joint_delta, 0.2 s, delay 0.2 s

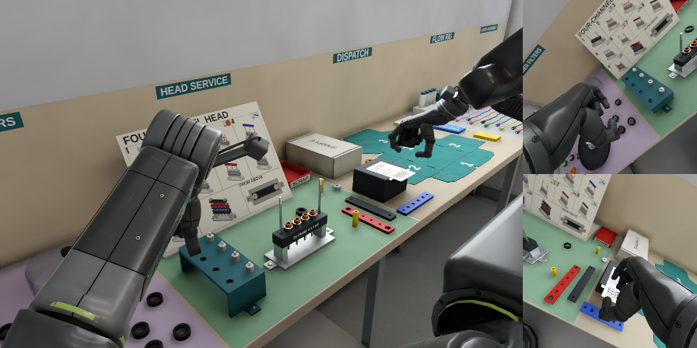R joints 107 89 -78 111 97 -69 26, 448 -383 1001, 0 27 -96, 100 5 1, 23, tips 17 20 106, 16 74 108, 6 43 74, -10 41 65, -21 39 59. L joints 137 71 -98 121 91 -80 43, 436 272 1052, 0 0 -100, -99 17 0, 12, tips 18 -28 107, 17 -66 108, 7 -43 74, -10 -40 66, -22 -39 59. Torso joints 198. Base. Camera -10 476 1390, 70 -57 -43, -64 -77 -4

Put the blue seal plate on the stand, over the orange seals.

R438583461404597568315501t499500500i500500500m500500499r500500500l500500499 L500500500500500500500499t500500500i500500500m500500500r500500499l500500500 B500500500
